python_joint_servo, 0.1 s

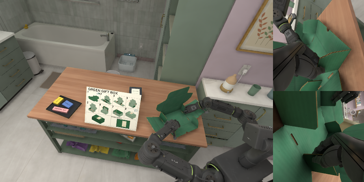R joints 75 48 -78 96 95 -48 -65, 577 -122 43, 50 5 -86, -10 99 0, 0, tips 14 36 104, 20 45 105, 5 45 105, -9 36 47, -18 35 42. L joints 115 51 -122 124 84 -31 -17, 464 98 69, 38 4 -92, -8 100 1, 0, tips 12 -32 104, 20 -41 105, 5 -41 104, -8 -34 49, -18 -33 44. Torso joints 609. Base. Camera 10 671 1074, 64 -32 -70, -38 -92 8
right.servo_j([1.307, 0.837, -1.356, 1.679, 1.657, -0.831, -1.134])
right.gripper.move(0.000)
right.move_thumb(0.014, 0.036, 0.104)
right.move_index(0.020, 0.045, 0.105)
right.move_middle(0.005, 0.045, 0.105)
right.move_ring(-0.009, 0.036, 0.047)
right.move_little(-0.018, 0.035, 0.042)
left.servo_j([2.003, 0.899, -2.121, 2.166, 1.467, -0.538, -0.303])
left.gripper.move(0.000)
left.move_thumb(0.012, -0.032, 0.104)
left.move_index(0.020, -0.041, 0.105)
left.move_middle(0.005, -0.041, 0.104)
left.move_ring(-0.008, -0.034, 0.049)
left.move_little(-0.018, -0.033, 0.044)
torso.move(0.609)
base.move(0.000, 0.000, 0.000)

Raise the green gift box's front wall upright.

right.servo_j([1.303, 0.829, -1.360, 1.665, 1.661, -0.835, -1.141])
right.move_thumb(0.021, 0.069, 0.084)
right.move_index(0.015, 0.028, 0.096)
right.move_middle(0.004, 0.032, 0.097)
right.move_ring(-0.009, 0.035, 0.047)
left.servo_j([1.936, 0.850, -2.067, 1.979, 1.835, -0.600, -0.604])
left.move_thumb(0.018, -0.067, 0.083)
left.move_index(0.013, -0.021, 0.094)
left.move_middle(0.004, -0.026, 0.095)
left.move_ring(-0.008, -0.034, 0.048)
left.move_little(-0.018, -0.034, 0.044)
torso.move(0.608)
